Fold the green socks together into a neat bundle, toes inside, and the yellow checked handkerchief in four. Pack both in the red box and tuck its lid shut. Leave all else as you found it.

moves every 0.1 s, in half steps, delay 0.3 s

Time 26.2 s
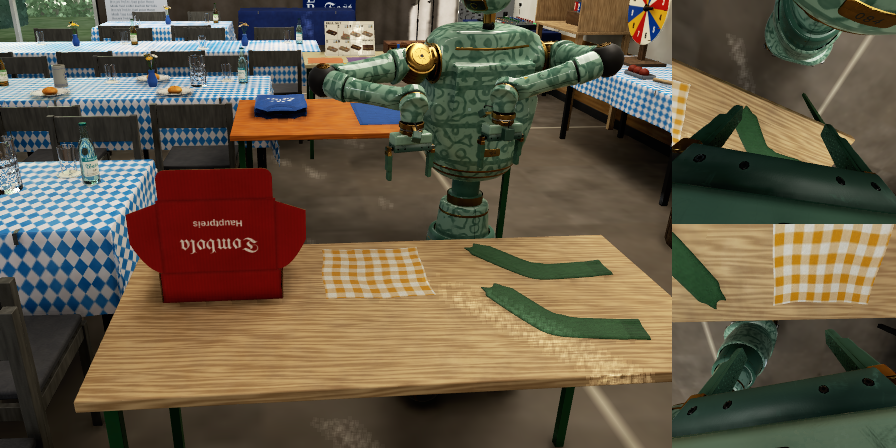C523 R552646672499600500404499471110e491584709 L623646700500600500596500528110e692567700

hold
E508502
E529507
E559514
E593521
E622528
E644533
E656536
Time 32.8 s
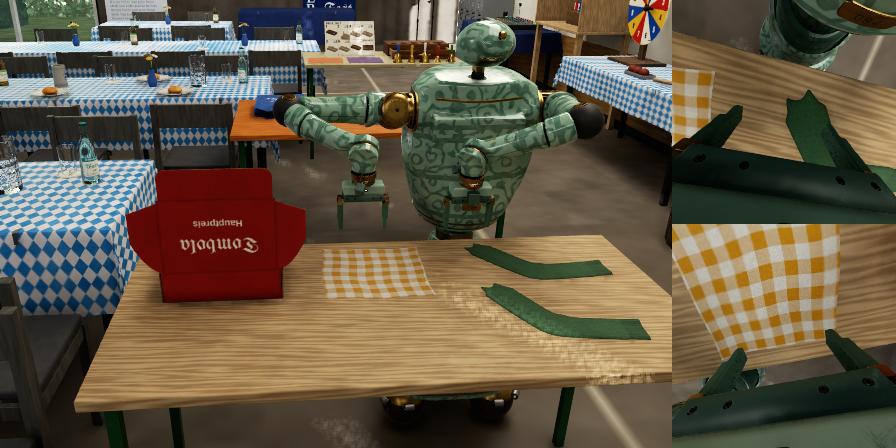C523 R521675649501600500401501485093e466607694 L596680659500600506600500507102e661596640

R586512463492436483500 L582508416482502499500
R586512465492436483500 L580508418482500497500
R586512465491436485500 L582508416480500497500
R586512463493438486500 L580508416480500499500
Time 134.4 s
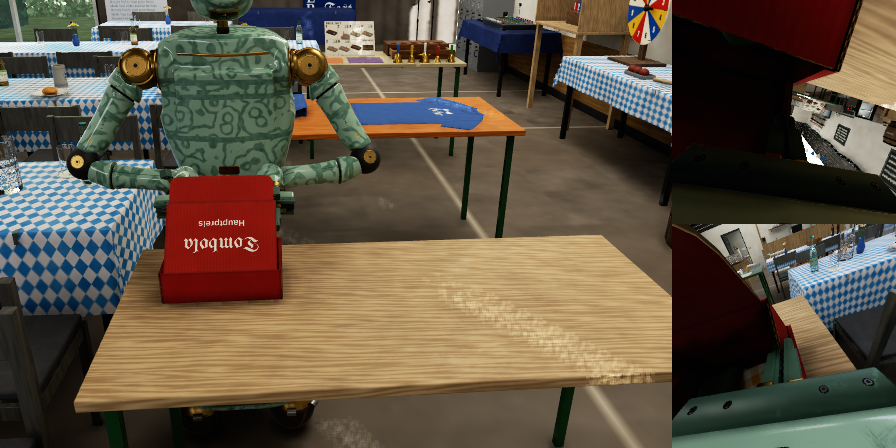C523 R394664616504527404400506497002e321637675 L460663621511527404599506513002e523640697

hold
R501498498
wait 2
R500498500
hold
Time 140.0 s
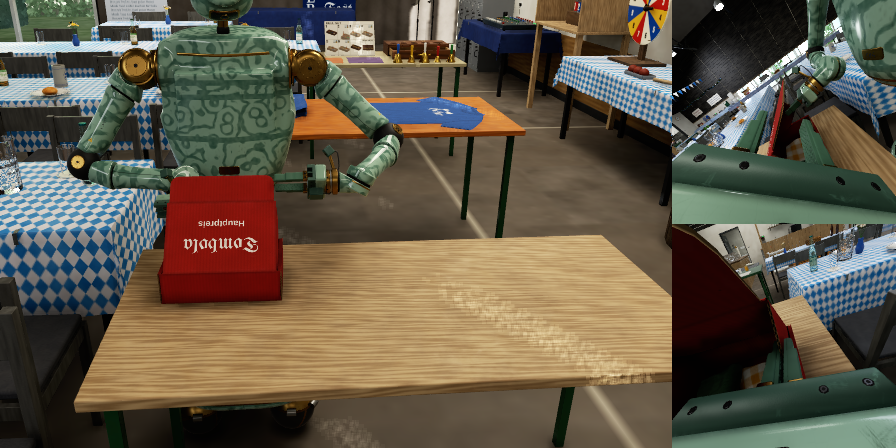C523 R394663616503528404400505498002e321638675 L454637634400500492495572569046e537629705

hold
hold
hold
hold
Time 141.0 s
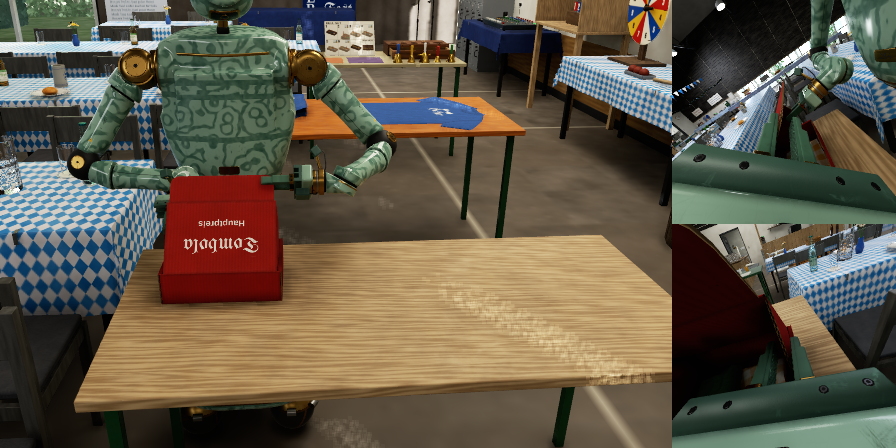C523 R394663616504528404400506498044e321638675 L451637633400500493495572569002e535631704

R496498515501490502500
R491494541507474506500
R486490554512460509500
R483490556515452512500e414414487
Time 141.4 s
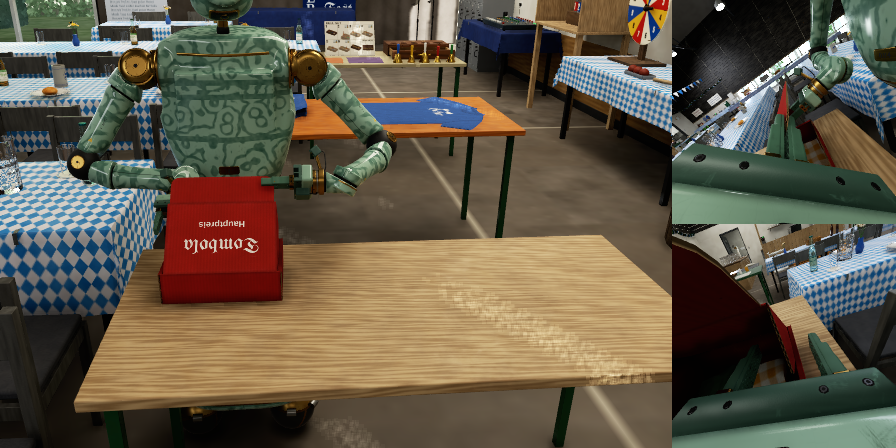C523 R394663616504528404400506498066e319637675 L451637634400500493495572569002e535631704

R479492534519450515500
R472494503524448517500 L500500500
R468496479528448518500
R467494470530448518500
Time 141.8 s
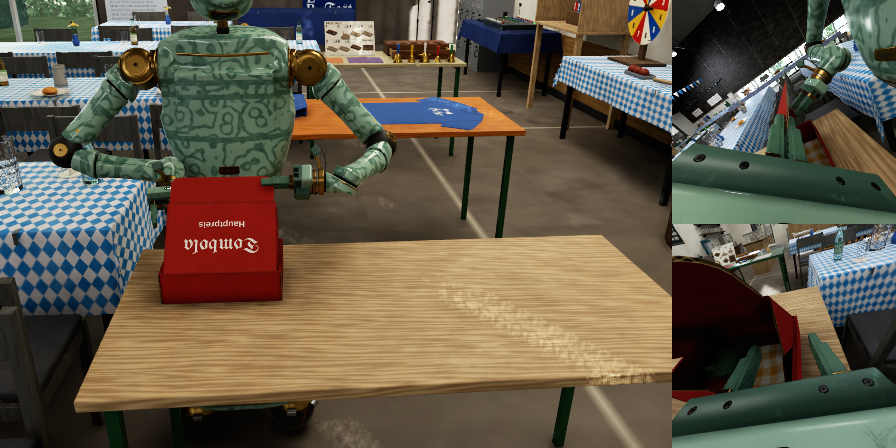C523 R391661627528537412405500470066e303621674 L451637634400500493495572569002e535631704

R472490474530450518500
R479484478529452516500
R488480482527456514500 L499502502
R495476486524462513500 L498506506498500501500
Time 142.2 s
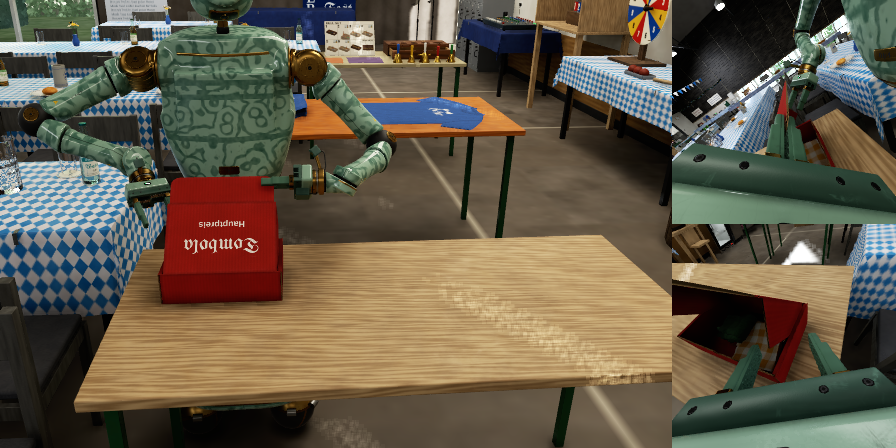C523 R384661623550558436422498437066e292597671 L451637634400500493495572569002e535631704

R502474492522464512500e521414444 L499510510494500500500
R502476494522466512500e534406436 L499512510494500500500
R496478491521470514500e538410442 L499512510494500500500
R498478491519472513500e532444459 L499512510494500500500
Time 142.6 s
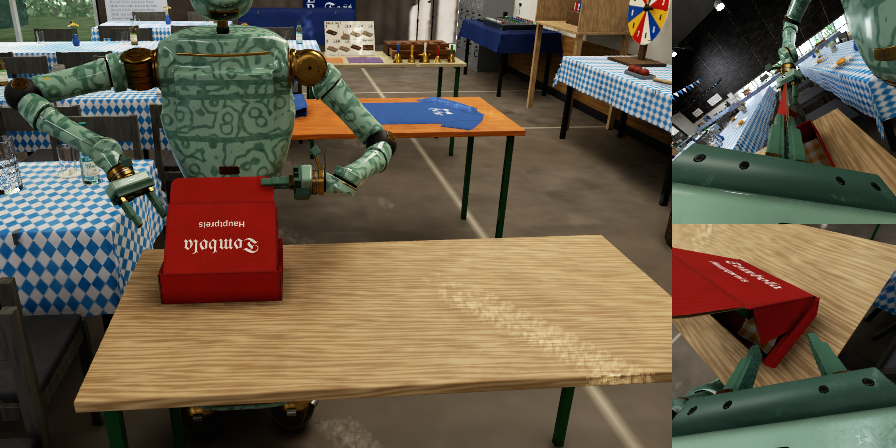C523 R383656621560574468447506415066e292581664 L451638635400500493495574567002e535632705

R500480494520470511500e522480473 L499512510494500500500
R501474496526462513500e519506474 L499514512494500500500
R503468497531456515500e528512464 L499516512492500500500
R511464497533452515500e547510446 L499512510
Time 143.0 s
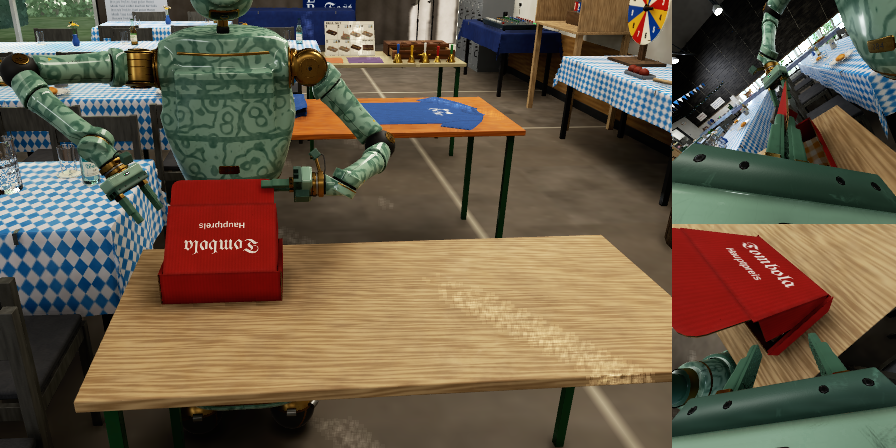C523 R382653619558581488462514408066e298569655 L450640636400500492495577564002e534633707

R523464498535454516500e570500430
R553472502536462514500e589508422
R584478502534472511500e603518424
R604488507529482508500e607536433
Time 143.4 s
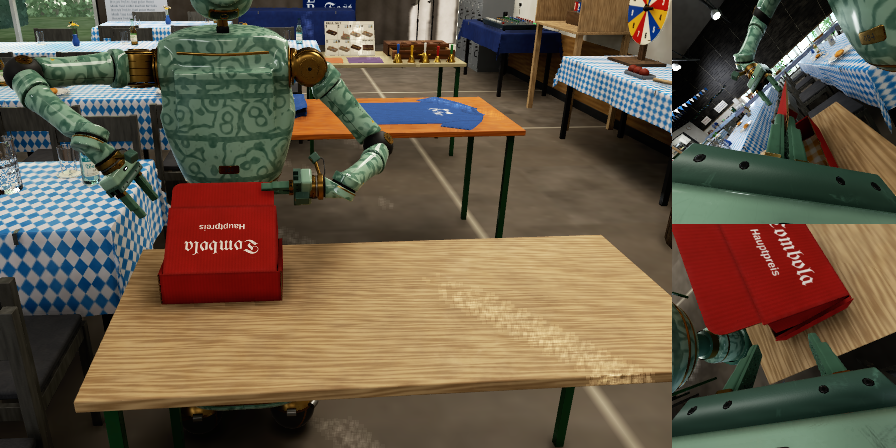C523 R383646618547585523490531405066e308571645 L450643638400500492496580560002e533634709

R611496509525488507500e605552447
R608500512524492504500e602562461
R602504515522494504500e596562474
R582514520518496503500e578562486
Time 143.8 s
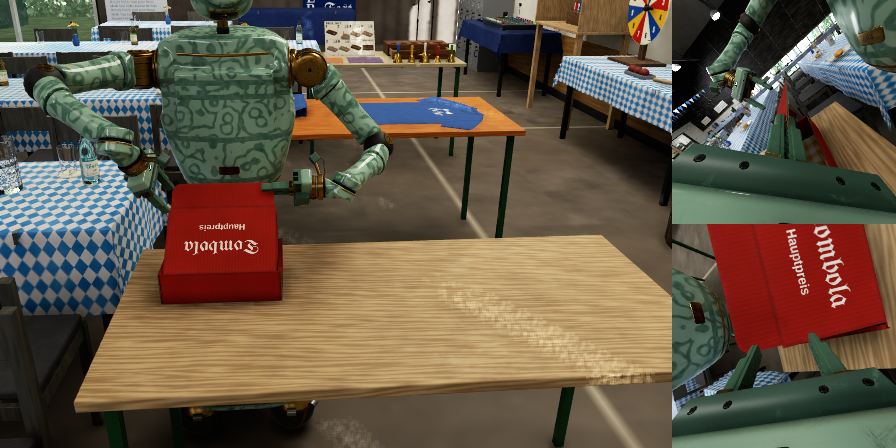C523 R400642618534580550504552415066e330577631 L450643638400500492496580560002e533634709

R562524525512498503500e557562497
R546528529508500500500
R538528529506502500500
R522520518
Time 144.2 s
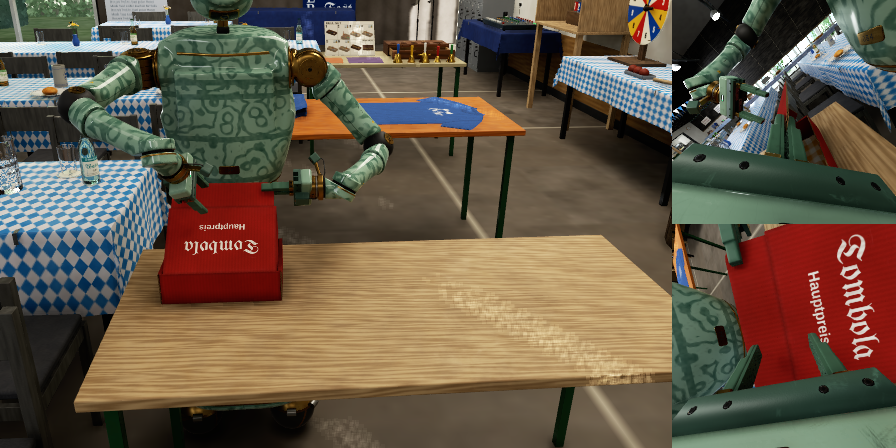C523 R421645622529572563506565424066e347590627 L450643638400500492496580560002e533634709

R509508506
hold
hold
hold
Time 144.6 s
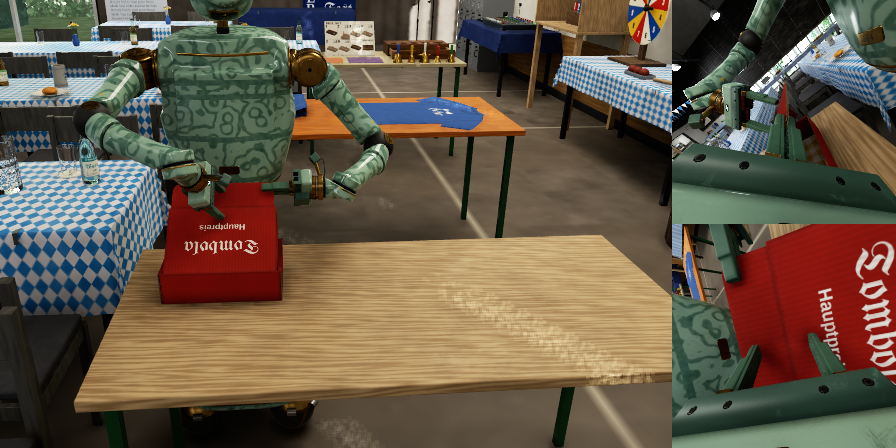C523 R426649626529570565505567426066e351594627 L450643638400500493496580560002e533634709

L499508504473500499500
L499518510449500497500
L497524512437500496500
L497524510435500495500
L498526506433500495500
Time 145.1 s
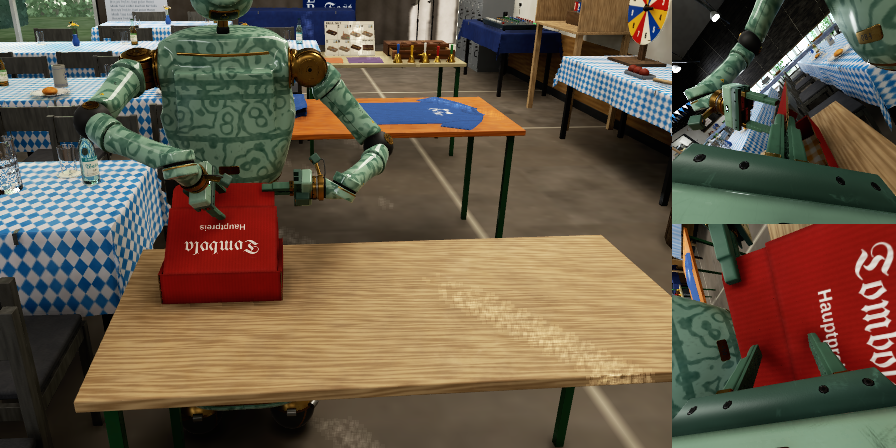C523 R426649626529570565505567426066e351594627 L451644639400500493497586551002e531636711

L498526501433498495500
R499502504494498498500 L499526498433498495500
R499504504486498498500 L499524496431498496500
R500504506484500498500 L498524491431498496500
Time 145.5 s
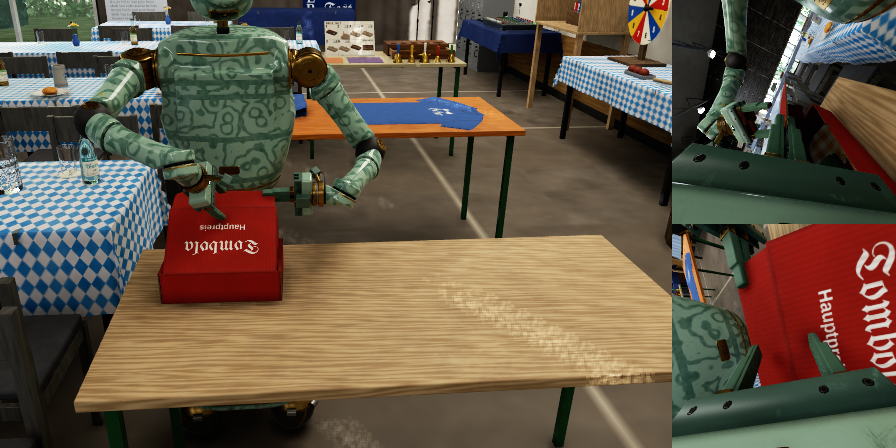C523 R426649626529570565505567426066e351594627 L451650641400500493499600509003e524641714

R498504506484500498500 L499524489433498495500
R498506506484500498500 L500522485433498495500
R499506504484500500500 L500520484433498497500
R501506504484500500500 L501518482431498496500
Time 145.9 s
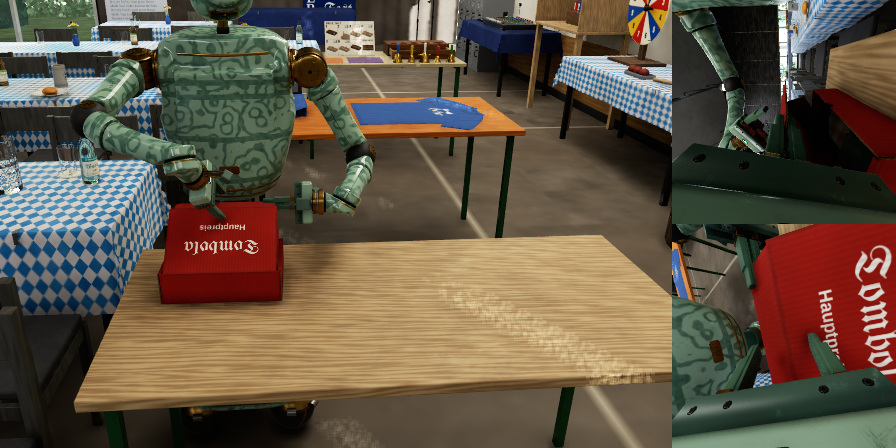C523 R426649626530576558506559419066e347593628 L451655640400500493502593464003e517645714

R499506504482500497500 L499514481437498496500e457518489
R498506506482500497500 L499506487459498499500
R498506506484500498500 L499498498487498501500
R499508504484500500500 L498488508522498504500
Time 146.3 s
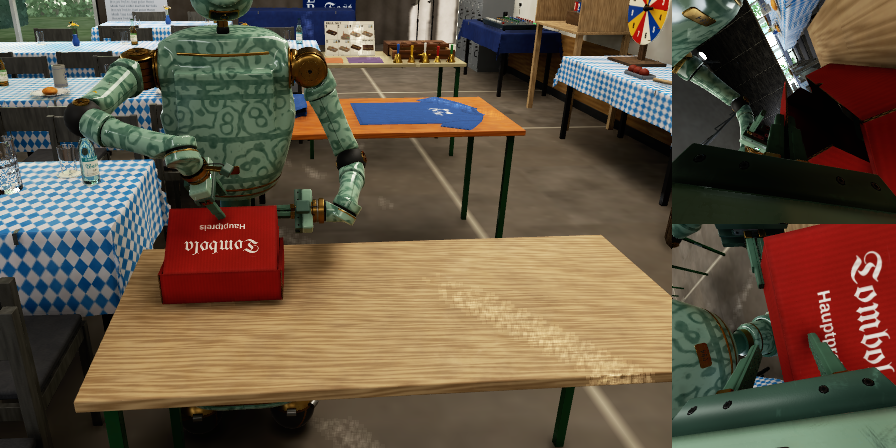C523 R426650627530582548507548413066e344592628 L451660637400501493506567426003e510649711

R499508504484500500500 L498480516552498508500
R499508504484500500500 L497474520566500507500
R499506504484500498500 L497472518568500508500
R499508504484500498500 L498470516568500508500
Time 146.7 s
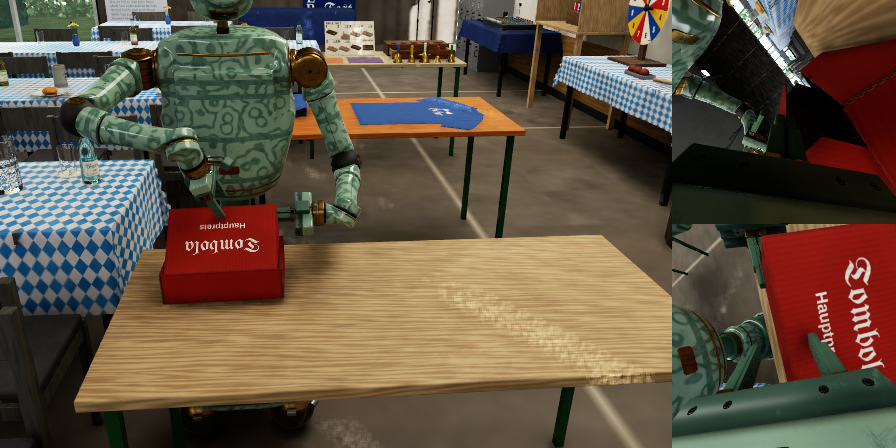C523 R426651627531588537507536407066e341591628 L451660637400501492507568427002e511648713

R499506504484500498500 L499472512564500507500
R499504504490500499500 L500480508540502505500
hold
hold
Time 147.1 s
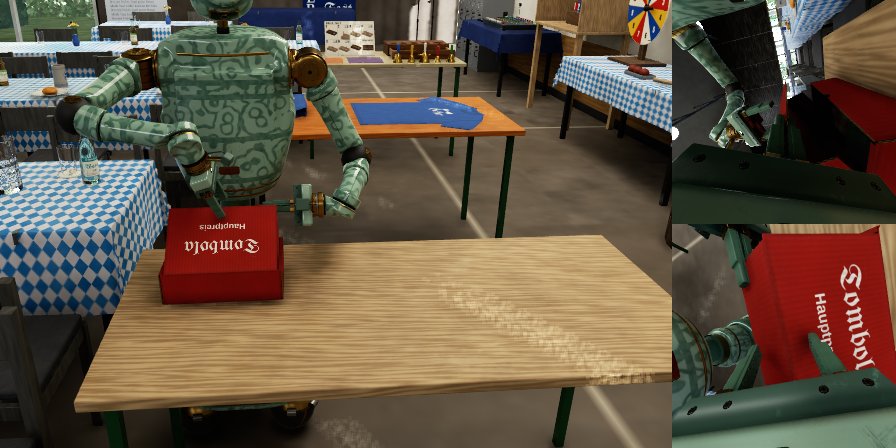C523 R426652627532591525507524403066e339591629 L450654640400500492503595470002e520644715

hold
L500498500498500499538
hold
hold
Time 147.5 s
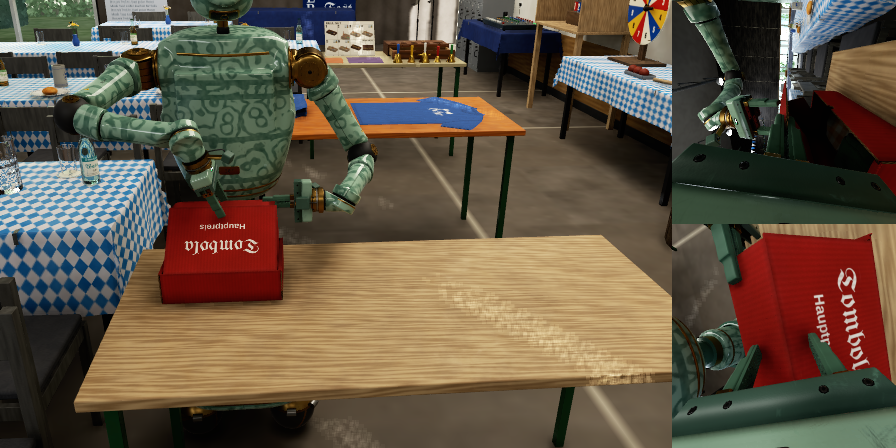C523 R426652627533592522507521403066e338591629 L450653641400500492501598482002e521643715

hold
L504500501
L532500504e511494505
L567500503498502499500e528482505
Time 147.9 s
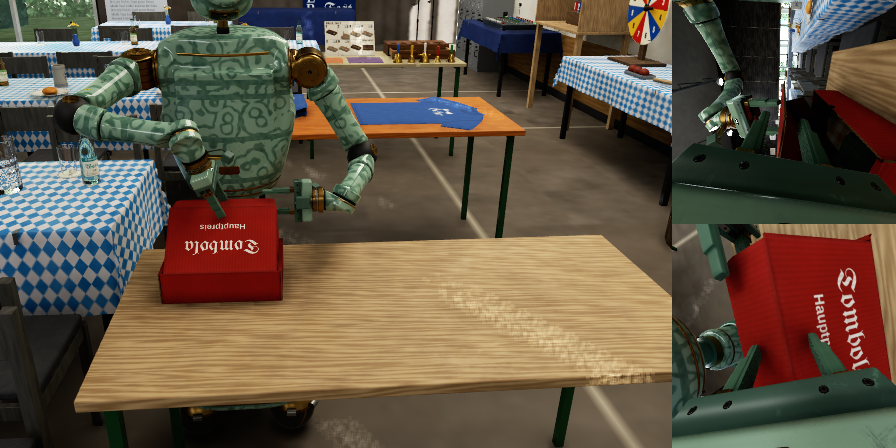C523 R426652628533592523507521403066e338591629 L450653641400500492502598481040e521643715

L582502487490508491500
L573506466477514479500
L552512446467522470500
L533514432462526465500
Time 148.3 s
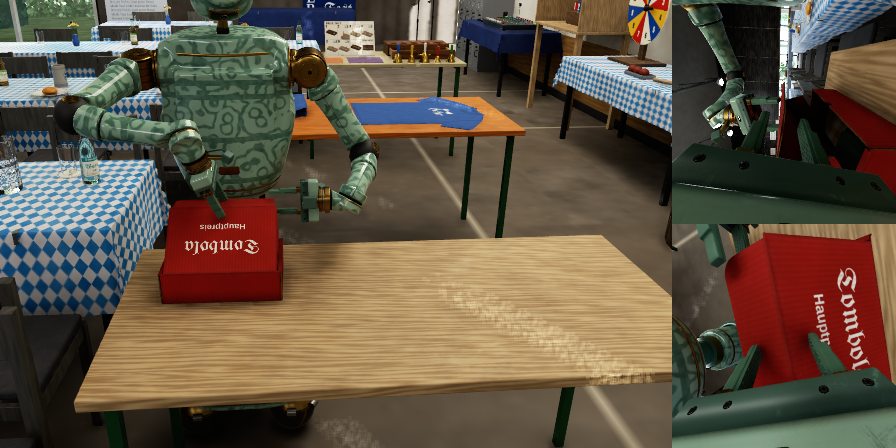C523 R426652628533592523507521403066e338591629 L459653641400501493502598480040e526640714

L526514426460528463500
L526514426460528463500
L522516425458526462500
L516520424458526462500
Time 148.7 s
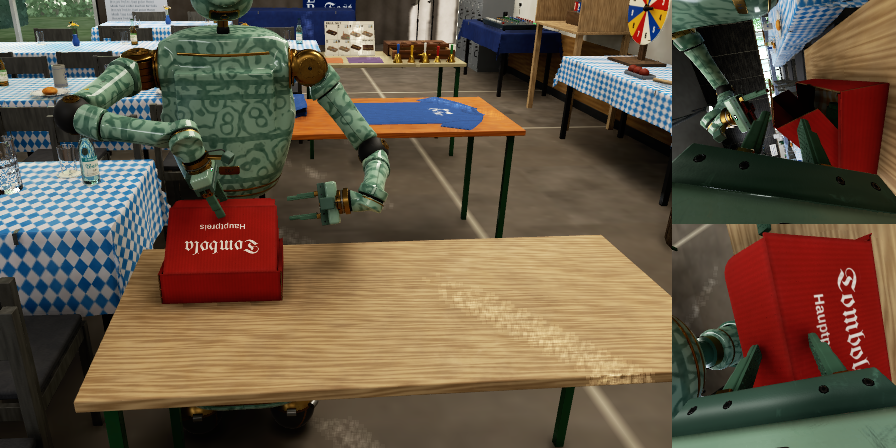C523 R426652628533592523507522403066e338591629 L470656627404525508519586452040e529635695

L504524422458526462500
L492528421458528462500
L477534422459526460500
L463538420459526460500
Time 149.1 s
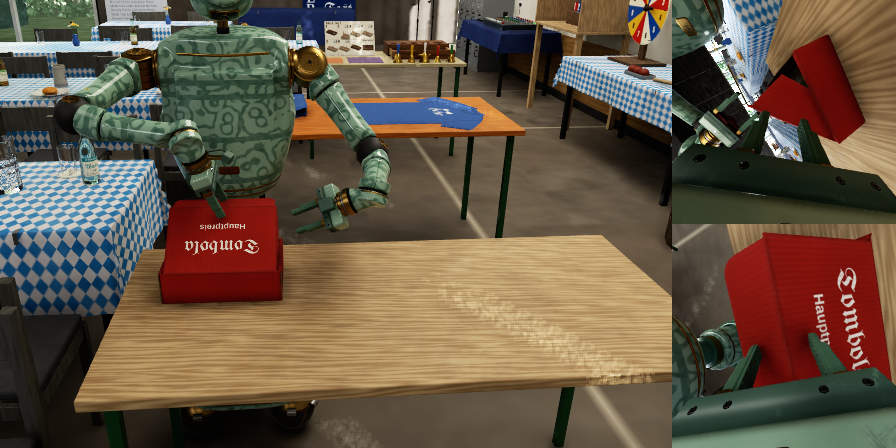C523 R426652628533592523507522403066e338591629 L474659613415550515526565428040e524629675

L454542417458526462500
L446544417458526464500
L438546423462524465500
L431544432465520470500
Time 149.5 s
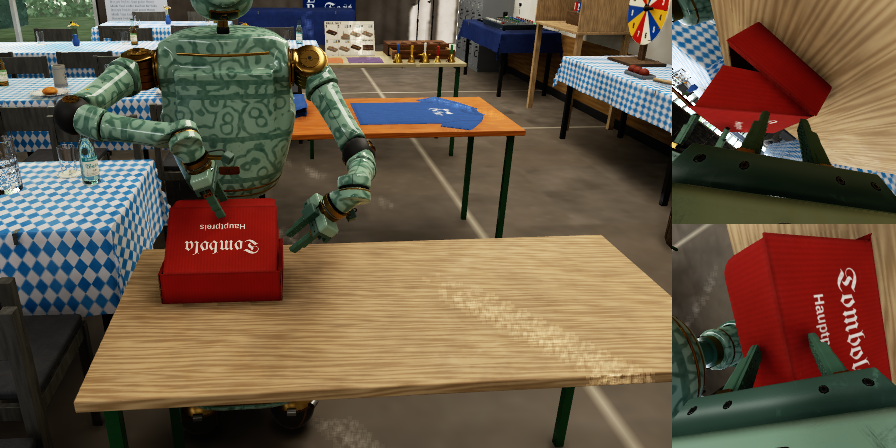C523 R426652628533592523507522403066e338591629 L469667596434575512522534409040e510625660

L424540451475514479500
L419538470483508487500
L417534484491502494500
R500502500498500499500 L419532495
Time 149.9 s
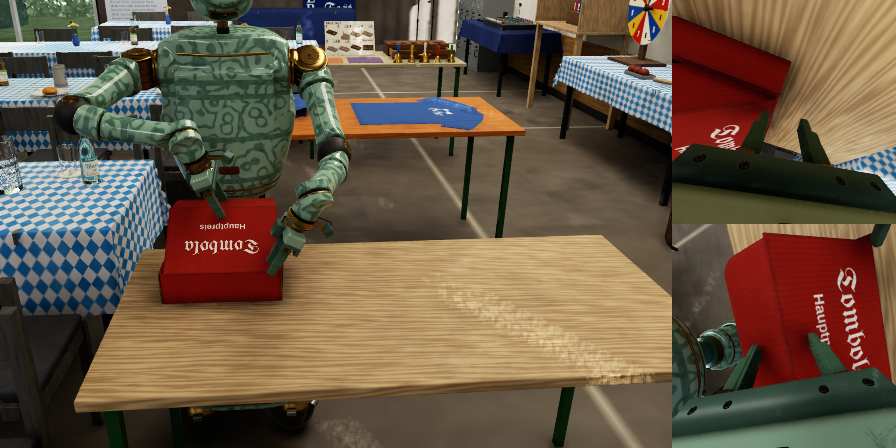C523 R426652628533592523507522403066e338591629 L456676581454589501510506401040e494622651

R498506499482500499500 L430522512
R499510498463500498500 L450512526
R500516492455500498500 L473504522
R502522484457500497500
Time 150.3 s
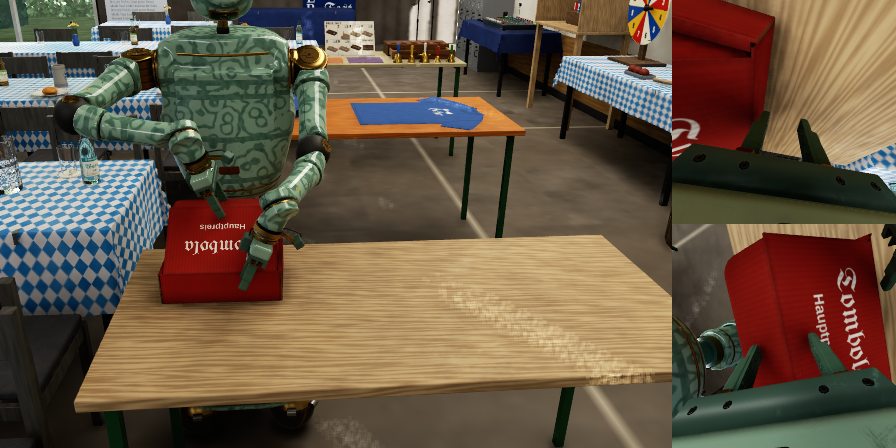C523 R426653627533593519507517402066e338591629 L438683579458591497507501400040e482621649

R502528476470500496500
R503532474484500498500 L495502505
R500536484485500500500
R499540496480500499500
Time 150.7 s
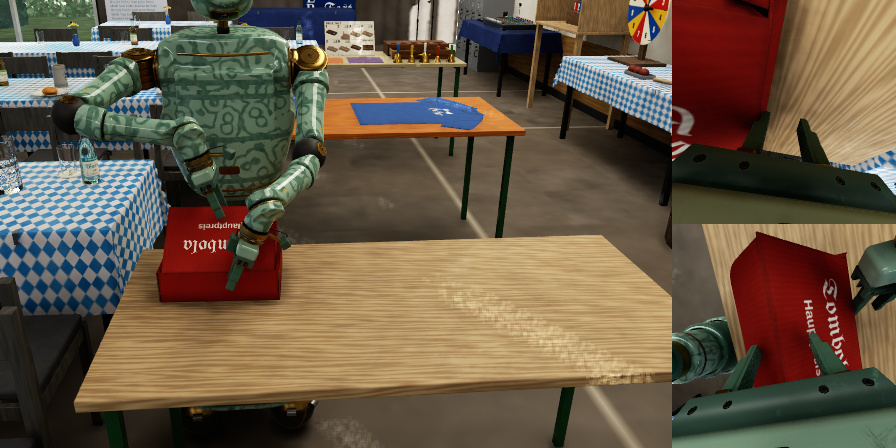C523 R426656626535594495508492401067e336593630 L435683581458591497508500400039e482623651

R498540506473500499500
R498540508469502498500
R500540506468502498500
R498538506469500498500
